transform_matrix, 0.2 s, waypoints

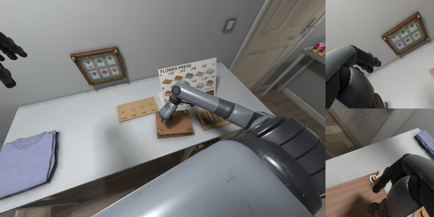R 415 -229 116, 0 -1 -100, -19 98 -1, 8, tips 17 29 124, 25 63 125, 6 44 75, -13 40 66. L 497 162 578, 0 0 -100, -100 0 0, 96, tips 17 13 122, 29 -106 123, 6 -107 125, -18 -107 121. Base. Head -28 55. Camera 114 -34 757, 50 -27 -82, -47 -88 0
right matrix: -0.982 -0.188 -0.001 0.415 -0.188 0.982 -0.013 -0.229 0.004 -0.013 -1.000 0.116; gripper: 0.008; thumb: 0.017 0.029 0.124; index: 0.025 0.063 0.125; middle: 0.006 0.044 0.075; ring: -0.013 0.040 0.066
left matrix: 0.000 -1.000 0.000 0.497 -1.000 0.000 0.000 0.162 0.000 0.000 -1.000 0.578; gripper: 0.096; thumb: 0.017 0.013 0.122; index: 0.029 -0.106 0.123; middle: 0.006 -0.107 0.125; ring: -0.018 -0.107 0.121
base: 0.000 0.000 0.000
head: -0.490 0.962

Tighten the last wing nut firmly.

right matrix: -0.941 -0.339 -0.008 0.412 -0.339 0.941 -0.010 -0.214 0.010 -0.007 -1.000 0.115
left matrix: 0.000 -1.000 0.000 0.497 -1.000 0.000 -0.001 0.162 0.001 0.000 -1.000 0.578
head: -0.492 0.961
